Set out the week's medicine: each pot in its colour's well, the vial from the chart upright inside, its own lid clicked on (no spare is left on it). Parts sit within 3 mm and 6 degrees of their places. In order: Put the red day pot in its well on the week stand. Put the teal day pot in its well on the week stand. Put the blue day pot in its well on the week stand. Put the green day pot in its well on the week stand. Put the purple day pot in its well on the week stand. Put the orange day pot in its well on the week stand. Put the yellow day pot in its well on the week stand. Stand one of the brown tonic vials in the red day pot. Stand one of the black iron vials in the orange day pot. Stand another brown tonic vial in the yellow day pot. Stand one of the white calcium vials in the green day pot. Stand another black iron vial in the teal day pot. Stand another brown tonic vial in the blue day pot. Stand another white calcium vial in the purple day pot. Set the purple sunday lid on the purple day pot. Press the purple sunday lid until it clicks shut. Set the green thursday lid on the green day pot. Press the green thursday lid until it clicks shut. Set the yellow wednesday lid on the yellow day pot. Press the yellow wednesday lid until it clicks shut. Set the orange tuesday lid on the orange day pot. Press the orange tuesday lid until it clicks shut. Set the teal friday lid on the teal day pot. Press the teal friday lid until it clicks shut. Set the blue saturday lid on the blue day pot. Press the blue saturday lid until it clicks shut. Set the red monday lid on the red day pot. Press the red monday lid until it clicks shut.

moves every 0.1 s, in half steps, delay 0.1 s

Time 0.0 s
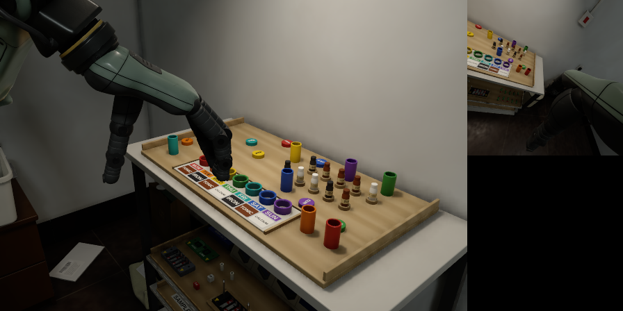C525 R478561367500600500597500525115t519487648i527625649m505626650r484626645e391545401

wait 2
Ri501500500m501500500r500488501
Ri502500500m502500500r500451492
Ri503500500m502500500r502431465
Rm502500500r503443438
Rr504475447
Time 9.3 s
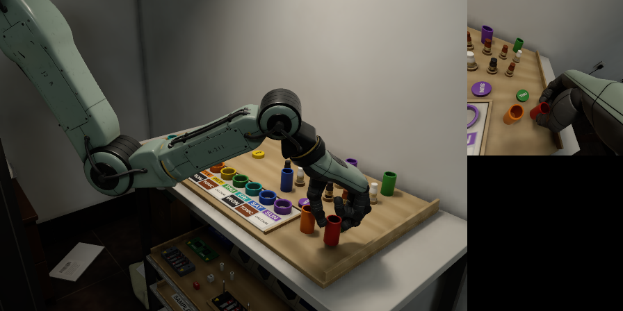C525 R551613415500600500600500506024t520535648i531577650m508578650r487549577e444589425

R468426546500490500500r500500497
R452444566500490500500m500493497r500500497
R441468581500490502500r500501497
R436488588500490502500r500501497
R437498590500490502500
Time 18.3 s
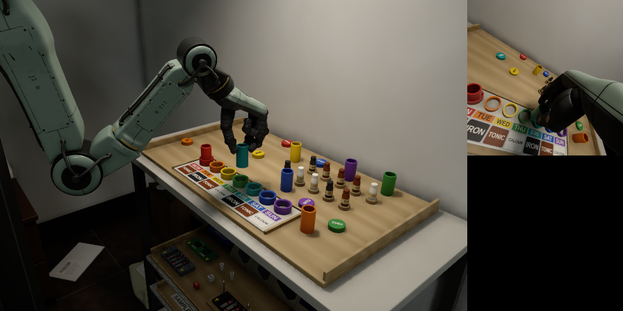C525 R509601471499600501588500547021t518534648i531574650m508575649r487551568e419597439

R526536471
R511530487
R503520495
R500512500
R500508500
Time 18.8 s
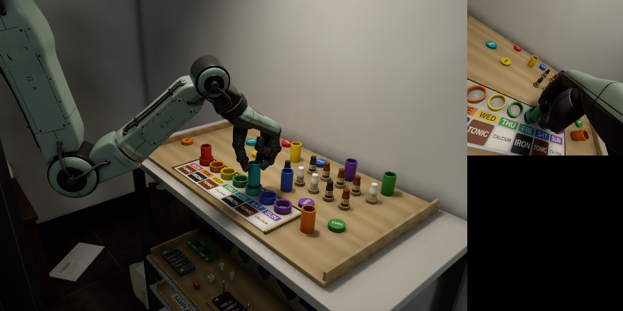C525 R514608465500600500588500547021t518534648i531574650m508575649r487551568e419597437

hold
hold
hold
Rt503514497i498490497
hold
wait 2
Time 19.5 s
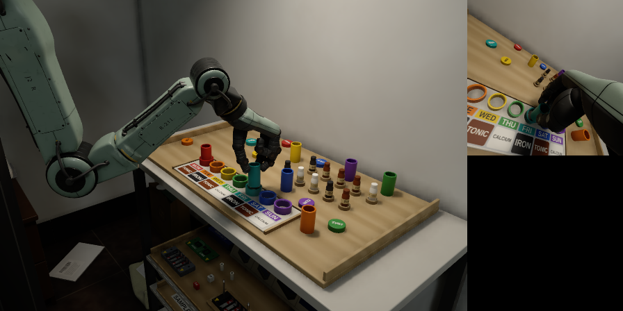C525 R514609465500600500588500547022t519534648i531574650m507575649r487551568e418598437

R499502506
R498504511
R499504506
R500506502
R500512500
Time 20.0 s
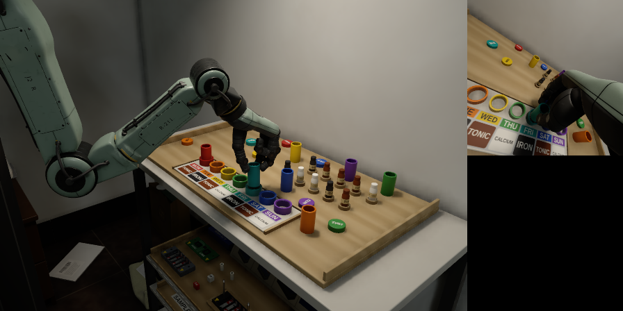C525 R514610467500600500588500547022t519533649i531574650m507575649r487551568e417598437

R500516498
R500510500
R500504500
Rt503515496i498490497m500496499
hold
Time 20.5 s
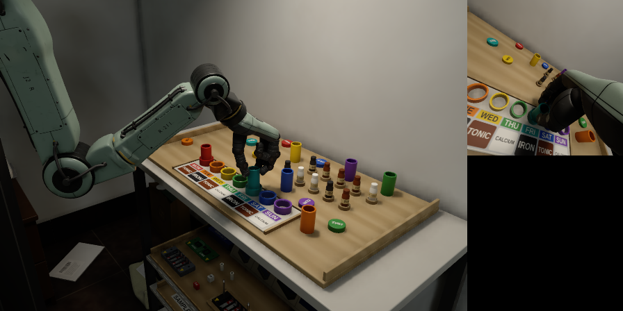C525 R514612467500600500588500547022t519533649i531574650m507575649r487551568e416598437

R500500500t502511497i498492497m500497499
R500506500t501504499i500497499m500499499
R500514500t500499500i501500500m500500499
R500514500i500501500m500501500
R500508500t500499500m500501500
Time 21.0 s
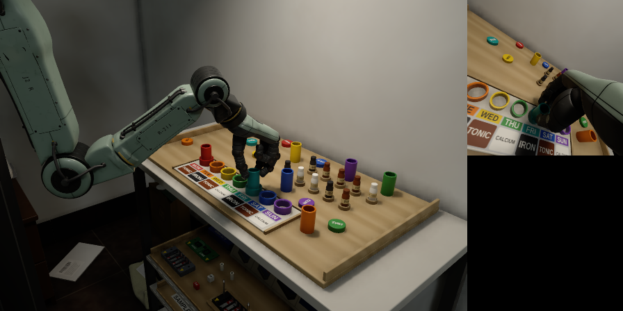C525 R514614467500600500588500547024t519532648i532574650m508576649r487551568e415598437

R500504500i500501500m500501500
R500500500t500497500i500503500m500503500
R500488500t501494500i500508500m500507500r500499503
R500474500t501493500i500511500m500509501r500498507
R502462502500508500500t501496500r500497508
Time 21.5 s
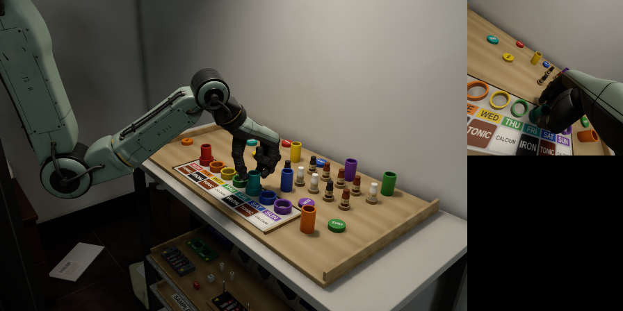C525 R514614467500600500588500547032t519528649i531579650m508580649r487551568e415598437

R507458503500518500500t500499500r500499507
R519462504500526500500i499501500r500500505
R530472505500532500500t500501500r500500503
R539482508500534500500
R541492507500534500500
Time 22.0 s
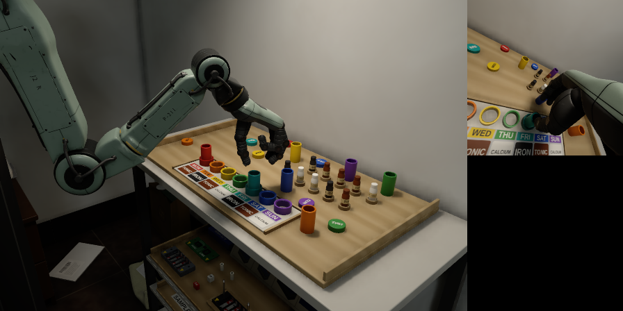C525 R518604467500600500596500529043t519525649i531587650m508586650r487549579e422597439

R541498507500534500500
R541500507500534500500
R541504509500532498500
R541510507500532498500m501501500
R534518507500532500500
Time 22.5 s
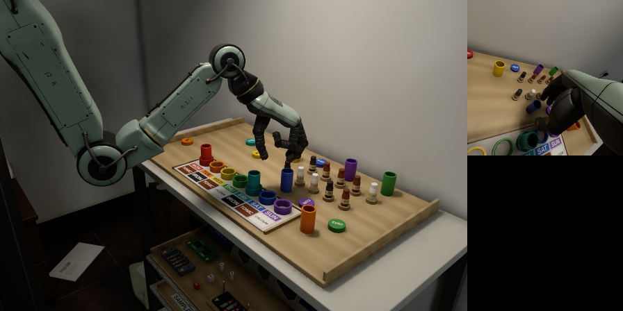C525 R529604470500600500600500497042t519525649i530587650m508586650r487548579e431594444

R526524504498530500500
R515522503498522498500
R504518501500514498500
R500512500500508500500
R500506500500506500500
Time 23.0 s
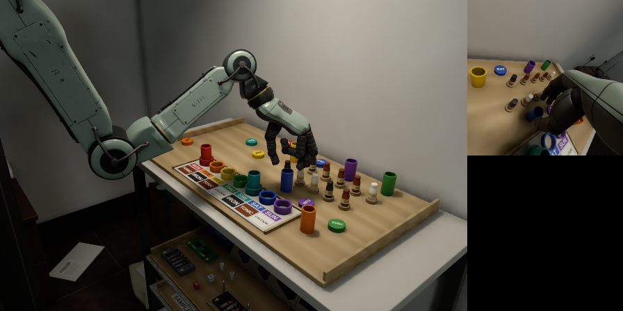C525 R535609471500600500597500474042t519525649i530587650m509587650r487548579e434593447

hold
R500502500
hold
hold
R500508498t500501500i500498500m500498500
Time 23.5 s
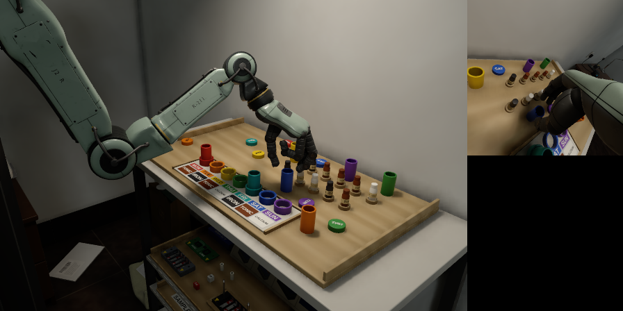C525 R535610471500600500596500471042t519525649i530587650m509587650r487548579e434593447

R500516498t500505500i500494500m500494500
R500524500
R500526500t500504500i500494500m500494500
R500520500t500504500i500494500m500494500
R500510500i500494500m500494500
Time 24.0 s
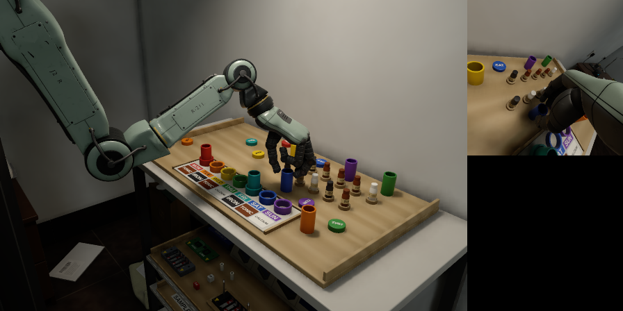C525 R535614471500600500596500471033t520530649i530582650m509582650r487548579e432593447

R500504500t500504500i500494500m500494500
R500500500t500499500i500499500m500497500
R500490500500494500500t500505499i500497499m499498499
R498478498500486500500t501512497i499495498m499496497r500500497
R494468493500478500500t501517496i499493498m499494497r500500496
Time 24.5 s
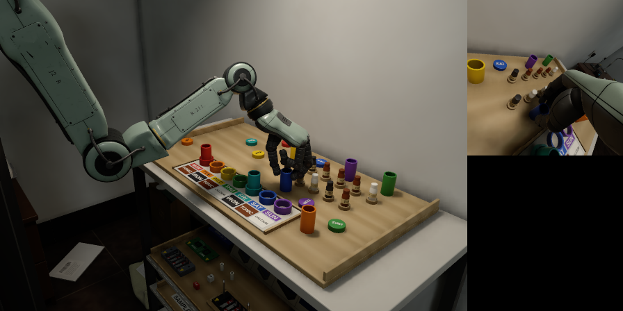C525 R535615471500600500596500472025t520531649i531575650m508575650r487548579e432594446

R491466488500470500500t501515496
R483470481500468500500t501515497i499492498m500493498r500500497
R478478474500468500500t501514496r500500497
R475488471500466500500r500500497
R475494471502466500500r500501497
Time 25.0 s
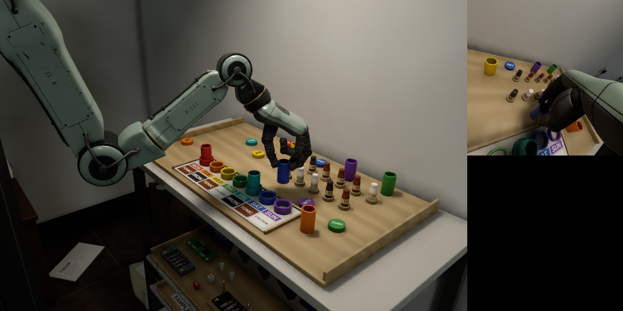C525 R533608468500600500600500496022t520534648i531575650m508575650r487549574e430594443

R472498469502468500500
R472500469500468502500r500501497
R475504471500470502500
R479504472500472500500m500493497r500501497
R483506479500478500500
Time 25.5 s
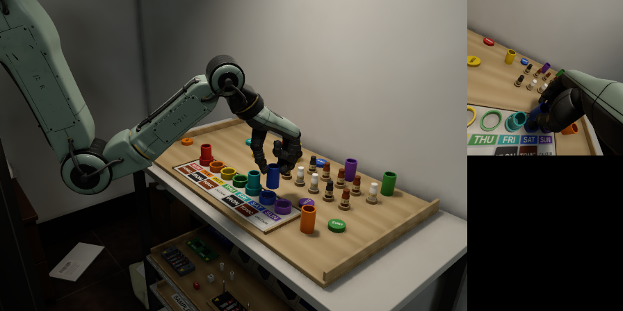C525 R525607459500600500596500528022t520534648i531575650m508575650r487550570e425596437

R489506488500486502500
R495506495498492502500
R498506498498496500500
R500504498500498500500
hold
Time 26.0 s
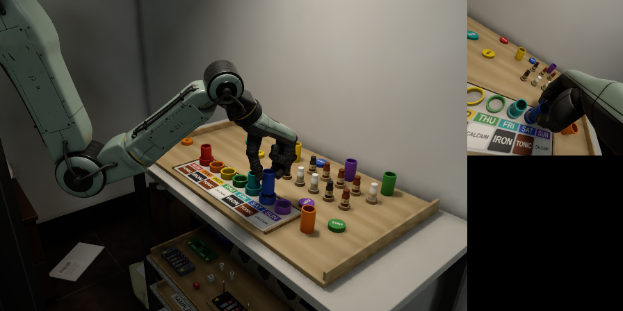C525 R522609455500600500590500543022t520534648i531575650m508575650r487551567e424596435

hold
hold
R500504502
R501510504
R500516502
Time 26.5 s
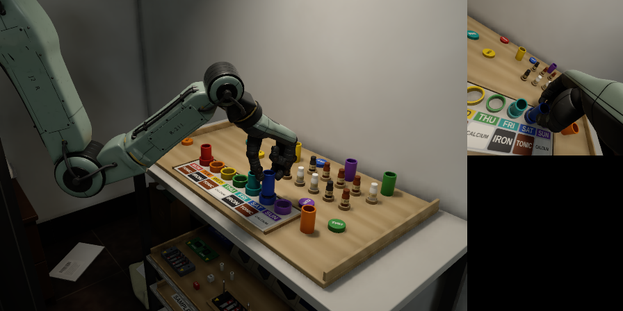C525 R522610455500600500590500543022t520534648i531575650m508575650r487551567e423596435

R500516500
R500510500
R500504500
hold
hold
R500508500t500511498i499494498m500495498r500501500
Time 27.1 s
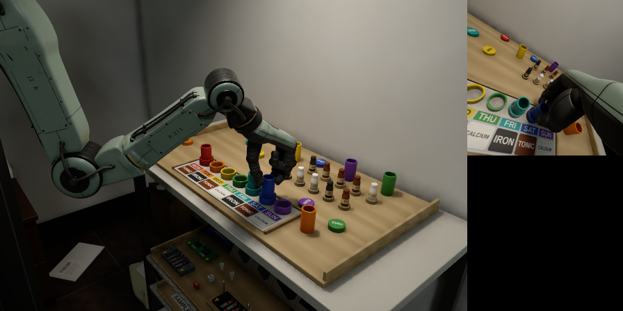C525 R522612455500600500590500543022t520534648i531575650m508575650r487551567e422597435

R500514500t500504499i500498499m500498499
R500514500t500499500i500501500m500501500r500499500
R500508500r500499500
R500504500i500501500m500501500
R500500500t500499500i500501500m500501500
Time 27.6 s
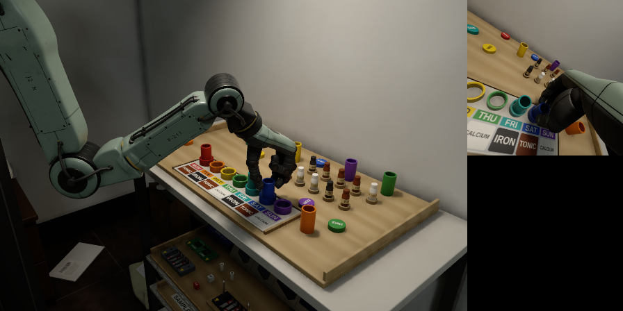C525 R522615455500600500590500543025t519532648i531576650m508576650r487550567e421597435

R500486500t500497500i500503500m500503500
R502466500t500493500i500509500m500509500r500499503
R506438501500504500500t500492500i500510500m500510500r500499506
R519420502500508500500t500496500r500498507
R546432506500510500500r500499507
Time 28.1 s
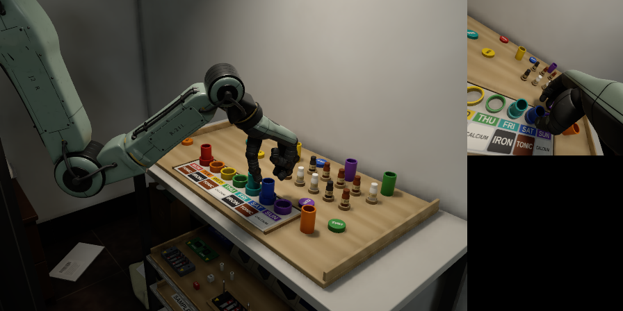C525 R523608455500600500591500542040t519525648i531584650m508585650r487549571e425596435

R572458510500512502500t500501500r500500506
R593480514500512502500r500500504
R606494513500514500500
R609498512500514498500
R610500514500514498500
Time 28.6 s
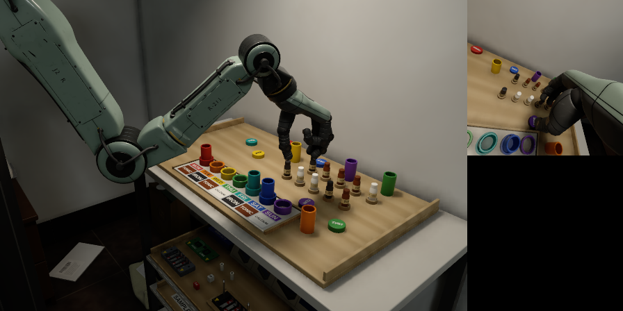C525 R540597458499600500595501532043t519525648i531587650m508587650r487548579e447588438

R610500514499514496500
R610502514499514496500
R606506513499514496500
R599508512500512498500
R591514510501512496500
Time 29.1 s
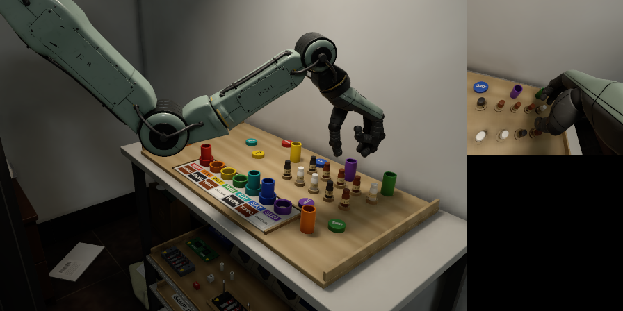C525 R573597463499600500598501518043t519525648i531587650m508587650r487548579e467575443

R580520510501510496500
R572526508499510496500
R559534509499510496500
R545544506499508496500
R528538504502506498500
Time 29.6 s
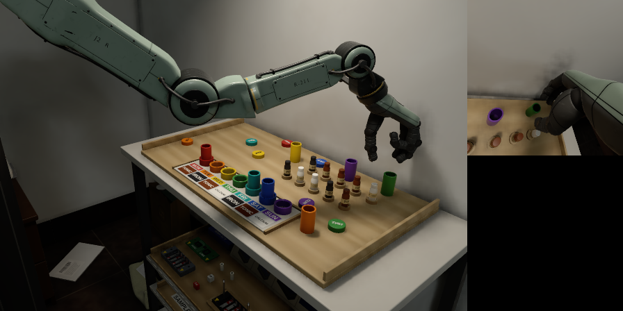C525 R595603466499600500600501508043t519525648i531587650m508587650r487548579e482559446

R513528501
R502518500500502498500
R500510498
hold
hold
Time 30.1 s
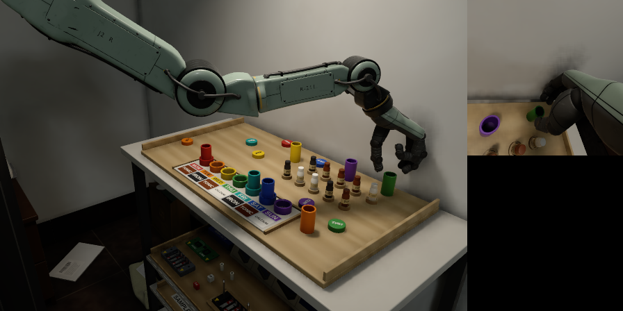C525 R599610466499600500600501505043t519525648i531587650m508587650r487548579e484556447

hold
R500510500t500501500i500497500m500498500
R500518498t500504500i500494500m500495500
R500524498500500498500t500504500i500494500m500495500
R500526500t500504500i500494500m500495500
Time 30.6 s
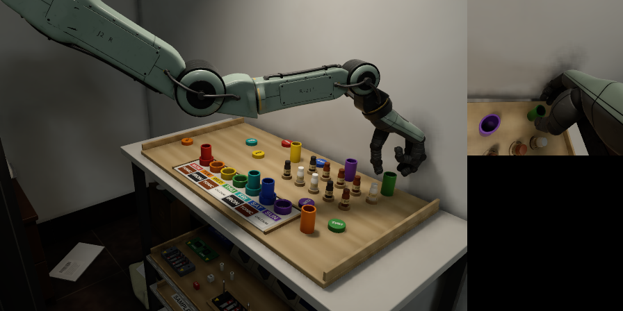C525 R599612466499600500600501505039t519526648i531584650m508585650r487548579e484556447

R498522500t500503500i500494500m500495500
R500512500t500503500i500494500m500495500
Rt500504500i500494500m500495500
R500496500t500504500i500494500m500495500
R498484500t500499500i499499499m500494500
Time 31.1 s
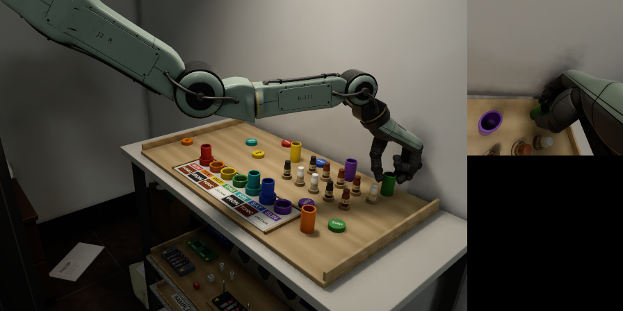C525 R599617466500600500600500505026t519531649i531575651m508577650r487548579e483557447

R496470501500498500500t500504499i499496499m500498499
R482450502500494500500t501511498i499495498m500497498r500501498
R468436503500492500500t501516496i499493498m500496497r500500496
R454440504500492502500t501513497
R438454508500492502500t501514497i499493498r500500497
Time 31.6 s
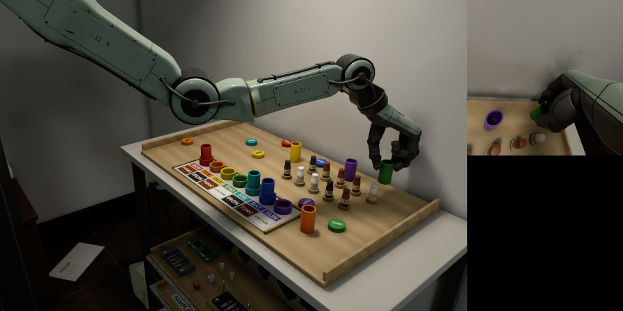C525 R595606466501600500600499509023t520532649i531574650m508575650r487549577e480561446

R428468510500492502500t501515496i499491497m499493497r500500497
R418476510498490502500r500500497
R408482511498490502500r500501497
R398490513500488502500i498492498m500494498r500501497
R392496514500488502500
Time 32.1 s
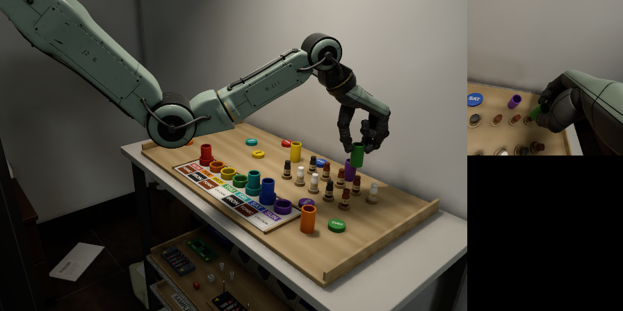C525 R574597468501600500599499517022t520533648i532573650m508575649r487549572e467575446

R391500515501488504500r500501497
R390502513501488504500
R390502513499488504500
R389502515499488504500r500502499
R389502515500488502500
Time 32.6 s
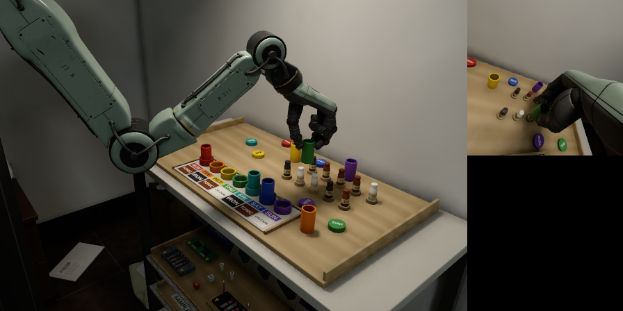C525 R544596472501600500596499528022t520533648i531573650m508575650r487550568e446588444

R390502513500488502500
R392510512499488504500
R394522514499488504500
R414536511500490502500
R444550507500492502500
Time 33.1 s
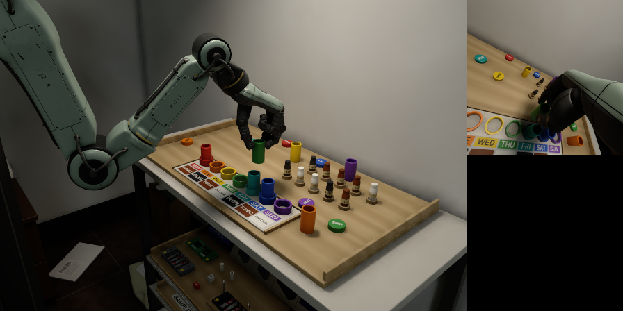C525 R514598475501600500593499538022t520533648i531573650m508575650r487552567e424596441

R470548505500494502500
R488534503500496502500
R496520501500498502500
R500510500500498502500
R500504500
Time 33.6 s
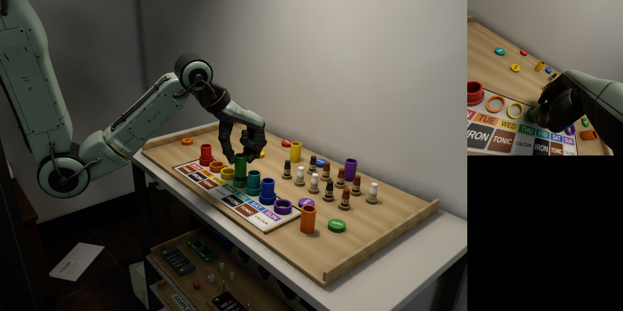C525 R506608476500600500591500542022t520533648i531573650m508575650r487552567e412598438

hold
hold
R500504502
R499510504
R498514502
R500516500
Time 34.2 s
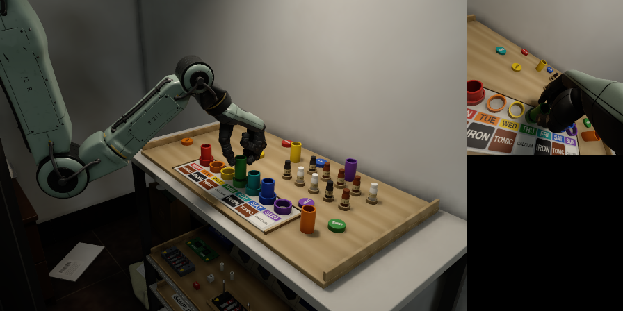C525 R506610476500600500590500543022t520533648i531573650m508575650r487552567e411598437

R500512500
hold
hold
hold
R500506500t500507499i499496499m500497499
R500514500t500501500i500499500m500499500
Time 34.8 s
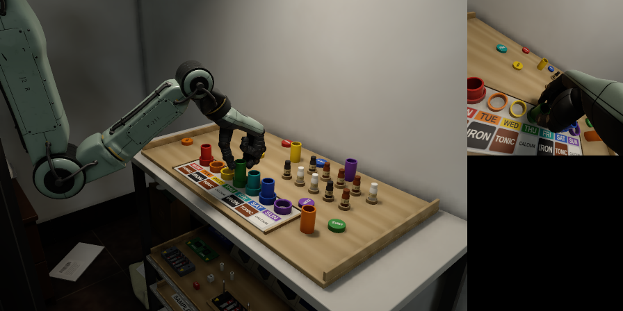C525 R506613476500600500590500543022t520533648i531573650m508575650r487552567e410598437

R500514500t500499500i500501500m500501500
R500510500
Rt500500499i500501500m500501500
R500498500t500499500i500501500m500501500
R500486500t500496500i500505500m500506500r500500501
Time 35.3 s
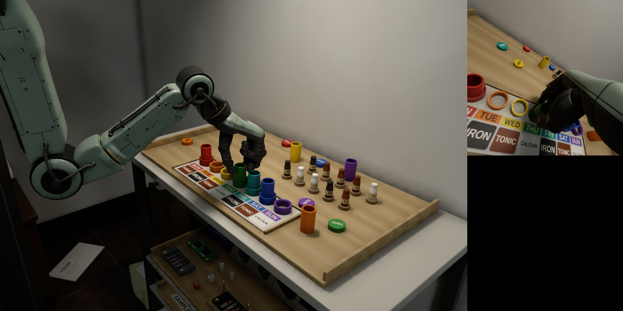C525 R506615476500600500590500543026t519531648i531575651m508577650r487552567e409599437

R502470500t500492500i500511499m500510499r500498505
R506452501i499511499m500509500r500499506
R517442502t500497500r500499506
R540458505500502500500t500501500i500502500m500501500r500499506
R565482506r500498505
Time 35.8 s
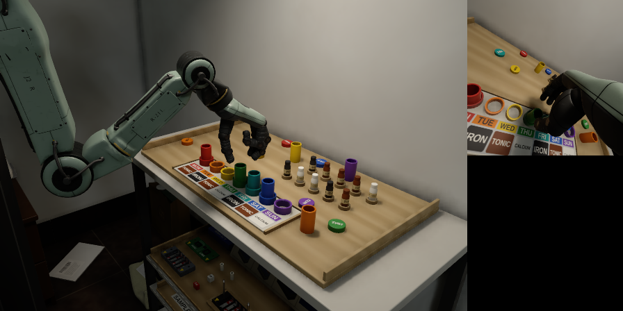C525 R508606476500600500590500543045t519523648i531587650m508587650r487551574e415598439

R586496509t500502500r500498504
R601498510
R605500509500502498500
R603500509
R603500511500502498500
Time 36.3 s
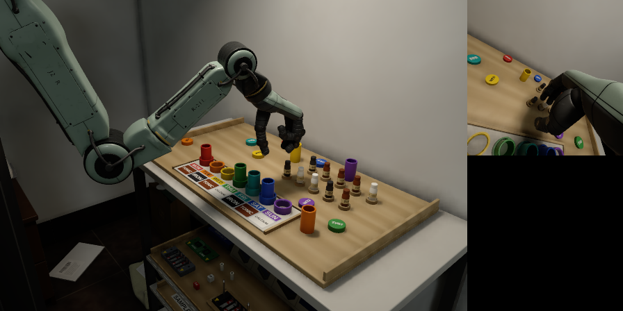C525 R532603479499600500591501542042t519525648i531587650m508587649r487548579e437592444

R605500511
R605502509502502498500
R603504509502504498500
R601508510
R596512509499502496500
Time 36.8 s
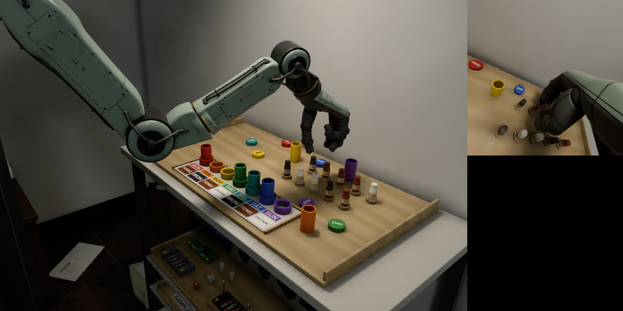C525 R560604483499600500592501540042t519525648i531587650m508587649r487548580e458581448

R577518507
R557522506
R533520503
R515516501
R506512501
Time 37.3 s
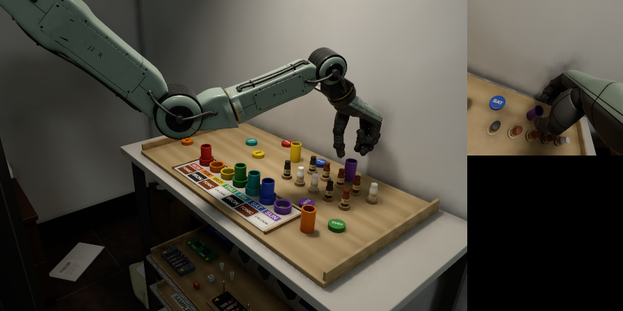C525 R578608485499600500592501539042t519526648i531587650m508587649r487548580e472570450

R502508500
R500504500
hold
hold
R500508500i500499500m500499500
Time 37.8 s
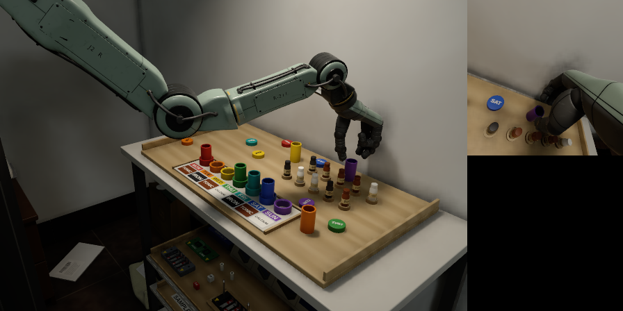C525 R580610485500600500592500539042t519526648i531587650m508587649r487548580e471570450

R500518500t500504500i500496500m500496500
R500526500i500495500
R500526500t500504500i500495500m500496500
R500520500500502500500t500503500i500495500m500496500
R500510500t500503500i500495500m500496500
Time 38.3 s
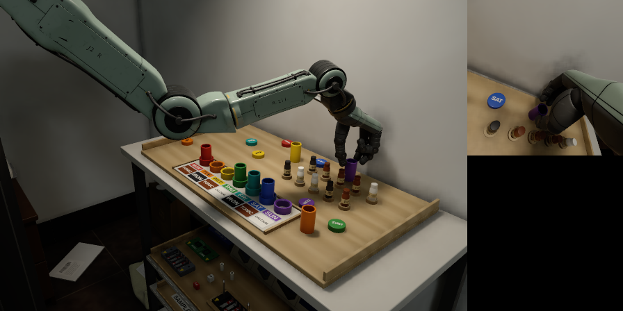C525 R580615485500600500592500539034t520529648i531582650m508583649r487548580e471570450

R500504500t500503500i500495500m500496500
R500500500t500503500i500495500m500496500
R500486500t500500501i500498500m500496500
R498470498t500499500i499501500m500496500
R490442494500498500500m500496500
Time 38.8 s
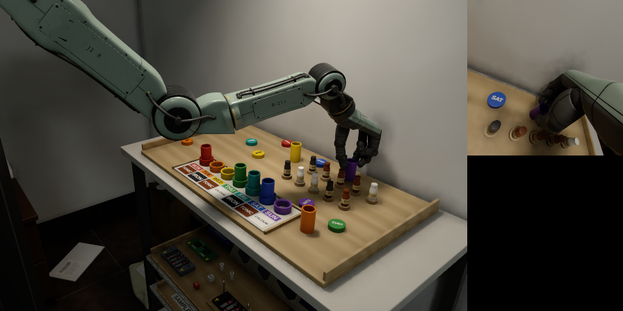C525 R580616485500600500592500539025t520532649i531576650m508577650r487548580e471571450

R480424486t500506499i499497500m500499500
R462436470t500512498i500494499m500498499r500501497
R445462455500498502500t501517497i499492498m500496498r500500496
R428484445t501516496i499491497m500493497
R420496436500498502500t501516496i499490497m500492496r500500497
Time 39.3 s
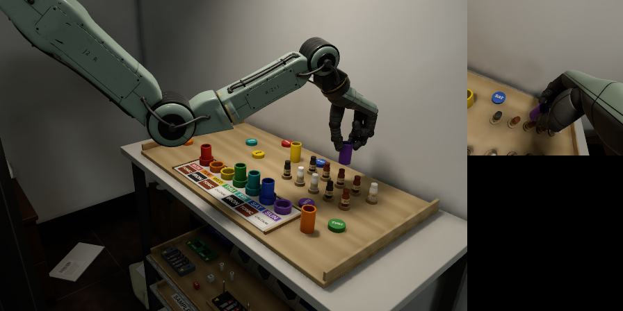C525 R572600479501600500592499540023t520534649i531576650m508576650r487549577e467574447

R415502433r500500497
R415502433500498502500m499492497r500500497
R415504435r500501497
R415508435498498502500r500501497
R415514435
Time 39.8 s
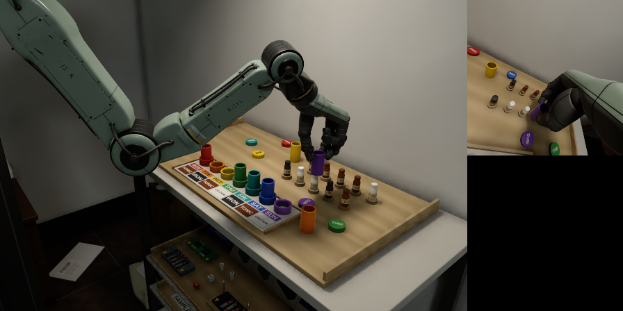C525 R550600461501600501591498541022t520534649i531575650m508575649r487549572e450587438

R420520438498498502500r500501497
R437528451
R457530467501498504500
R475528481t501514497i498492498m500494498r500502499
R488522492t501512497i498493498
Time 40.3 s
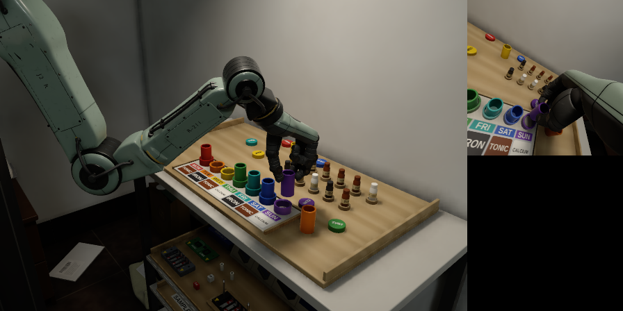C525 R531605446501600500591499542021t520534649i531575650m508575649r487550568e433594433

R497512497m500495498
R500506498i499493498
R500504500
hold
hold
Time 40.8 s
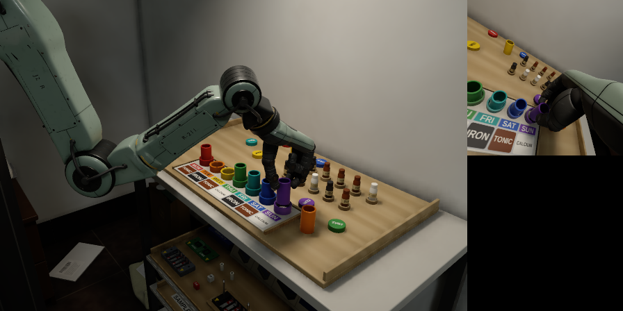C525 R530609445500600500591500543022t520534649i531575650m508575650r487552567e431595433

hold
R500504502
R500508502
R500514502
R500516502
R500512500
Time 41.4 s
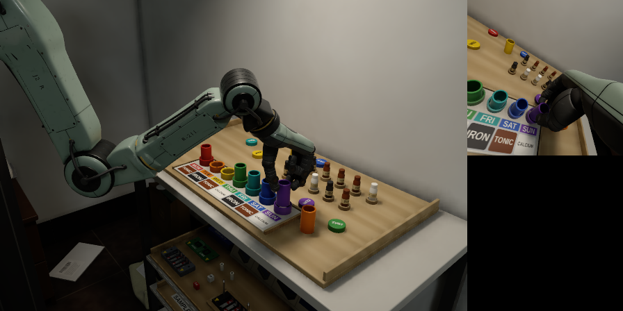C525 R530611445500600500590500543022t520534649i531575650m508575650r487552567e430595433

hold
hold
hold
R500506500t501506499i499496499m500497499
R500514500t500501500i500499500m500499500
R500514500t500499500i500501500m500501500
